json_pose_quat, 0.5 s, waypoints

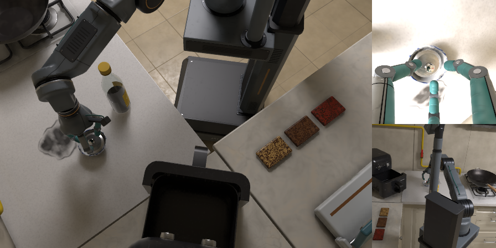R 403 612 66, -9 21 -97, 51 85 13, 44, tips 0 -33 146, 25 15 145, -25 14 146. Camera 59 868 954, 6 -37 -93, -99 -15 -1
{"arm": {"position": [0.403, 0.612, 0.066], "rotation": [0.073, -0.260, -0.959, -0.089], "gripper": 0.044, "thumb": [0.000, -0.033, 0.146], "index": [0.025, 0.015, 0.145], "middle": [-0.025, 0.014, 0.146]}}

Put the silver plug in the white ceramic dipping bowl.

{"arm": {"position": [0.405, 0.605, 0.139], "gripper": 0.050, "thumb": [0.000, -0.033, 0.147], "index": [0.028, 0.017, 0.147], "middle": [-0.029, 0.017, 0.147]}}
